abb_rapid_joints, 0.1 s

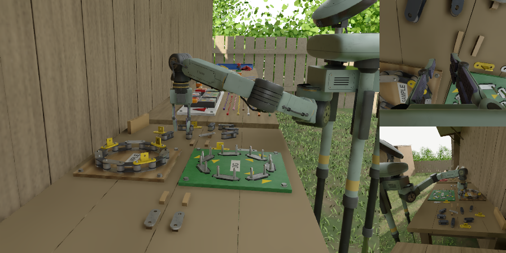R joints -51 106 76 91 73 103 44, 741 25 84, -1 1 -100, -100 -3 1, 34. Torso joints 575. Base. Camera 705 1310 412, 0 -97 -25, -100 0 0
MoveAbsJ [-50.8,106.0,76.4,91.5,73.3,103.1,43.8], vmax, fine, tool0;
g_MoveTo 33.5;
Set_torso [575.4];
Set_base [0.0,0.0,0.0];

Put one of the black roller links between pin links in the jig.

MoveAbsJ [-41.3,105.5,77.8,84.4,75.1,103.4,56.3], vmax, fine, tool0;
Set_base [-0.1,0.2,0.0];
